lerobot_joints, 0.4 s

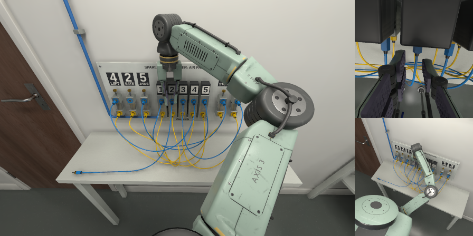R joints 45 114 -71 86 113 -108 45, 726 27 278, 3 0 -100, 6 -100 0, 23. Torso joints 594. Base. Head 0 38. Camera 243 0 556, 79 0 -61, 0 -100 0
{"j1.pos": 45.3, "j2.pos": 114.4, "j3.pos": -70.5, "j4.pos": 86.4, "j5.pos": 113.2, "j6.pos": -108.2, "j7.pos": 45.4, "grip.pos": 19, "t1.pos": 593.6, "forward.pos": 0.0, "left.pos": 0.0, "turn_left.pos": 0.0, "pan.pos": 0.0, "tilt.pos": 37.9}

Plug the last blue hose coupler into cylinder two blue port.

{"j1.pos": 38.9, "j2.pos": 115.5, "j3.pos": -67.8, "j4.pos": 94.0, "j5.pos": 117.3, "j6.pos": -107.1, "j7.pos": 44.3, "grip.pos": 19, "t1.pos": 593.2, "forward.pos": 0.1, "left.pos": 0.0, "turn_left.pos": 0.0, "pan.pos": 0.0, "tilt.pos": 37.9}
